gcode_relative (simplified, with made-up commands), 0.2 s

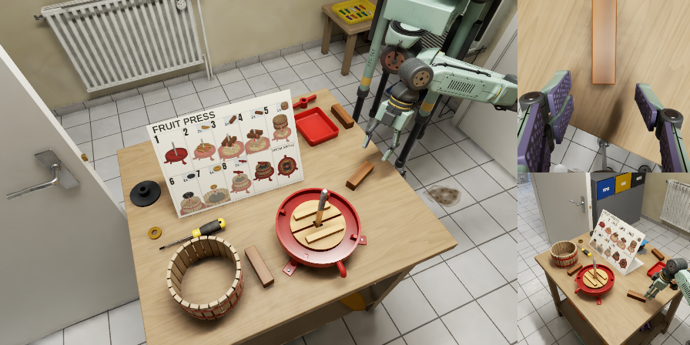R 574 121 95, 34 -2 -94, -6 -100 0, 62. Base. Camera 1299 290 857, -44 -42 -80, -65 76 -4

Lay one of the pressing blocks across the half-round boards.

G91 G1 X6.5 Y-0.3 Z-16.9 A-0.4 B-0.3 C-0.2 S53.4
